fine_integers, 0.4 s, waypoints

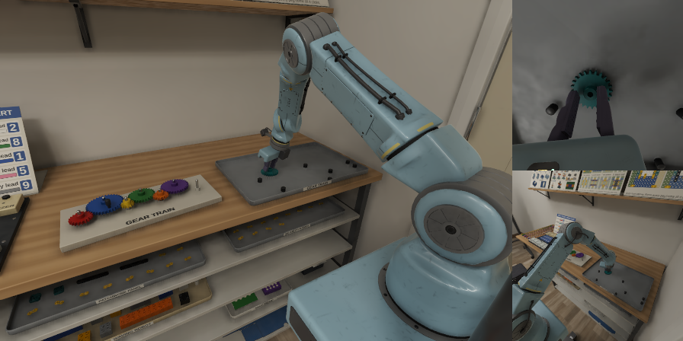R 678 -53 32, 29 9 -95, 31 -95 0, 27. Camera -67 413 455, 79 -42 -45, -47 -88 1
67800,-5337,3182,-30218,-4830,-4674,2740

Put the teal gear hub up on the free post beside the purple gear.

67799,-5338,2782,-30196,-4844,-4704,39
